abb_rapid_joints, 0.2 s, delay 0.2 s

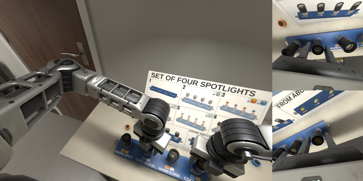R joints 77 51 -101 135 -111 81 -77, 281 -159 73, 0 0 -100, -28 -96 0, 48. L joints 78 20 -100 119 73 -84 78, 291 21 73, 0 0 -100, -39 -92 0, 48. Torso joints 428. Base. Camera 120 22 508, 71 20 -67, 27 -96 0
T_ROB_R: MoveAbsJ [77.2,51.1,-101.4,135.3,-111.1,81.0,-77.1], vmax, fine, tool0;
T_ROB_R: g_MoveTo 48.4;
T_ROB_L: MoveAbsJ [78.0,19.7,-99.7,119.3,73.5,-83.8,78.3], vmax, fine, tool0;
T_ROB_L: g_MoveTo 47.6;
Set_torso [428.3];
Set_base [0.0,0.0,0.0];

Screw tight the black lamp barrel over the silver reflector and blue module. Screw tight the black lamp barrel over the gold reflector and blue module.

T_ROB_R: MoveAbsJ [77.1,51.1,-101.2,135.3,-111.1,81.1,-76.2], vmax, fine, tool0;
T_ROB_R: g_MoveTo 26.4;
T_ROB_L: MoveAbsJ [78.1,19.7,-99.8,119.3,73.5,-83.8,77.4], vmax, fine, tool0;
T_ROB_L: g_MoveTo 25.6;
Set_base [0.1,-0.1,0.0];
